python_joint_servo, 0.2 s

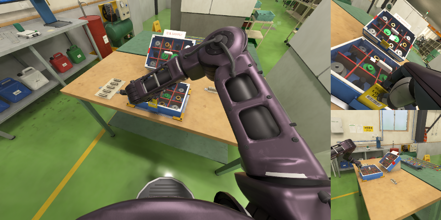R joints 109 -3 -123 97 64 -78 132, 522 69 111, 16 1 -99, 90 -41 15, 0, tips 13 33 104, 20 43 106, 5 44 105, -9 36 47, -18 35 43. Torso joints 633. Base. Head 0 52. Camera 126 -1 528, 62 0 -79, 0 -100 0
arm.servo_j([1.906, -0.045, -2.147, 1.692, 1.120, -1.354, 2.308])
arm.gripper.move(0.000)
arm.move_thumb(0.013, 0.033, 0.104)
arm.move_index(0.020, 0.043, 0.106)
arm.move_middle(0.005, 0.044, 0.105)
arm.move_ring(-0.009, 0.036, 0.047)
arm.move_little(-0.018, 0.035, 0.043)
torso.move(0.633)
base.move(0.000, 0.000, 0.000)
head.move(0.000, 0.907)

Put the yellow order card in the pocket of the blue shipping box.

arm.servo_j([1.856, -0.072, -2.128, 1.616, 1.139, -1.383, 2.228])
arm.move_thumb(0.016, 0.047, 0.099)
arm.move_index(0.018, 0.036, 0.103)
arm.move_middle(0.005, 0.038, 0.103)
arm.move_little(-0.018, 0.034, 0.043)
head.move(0.000, 0.905)
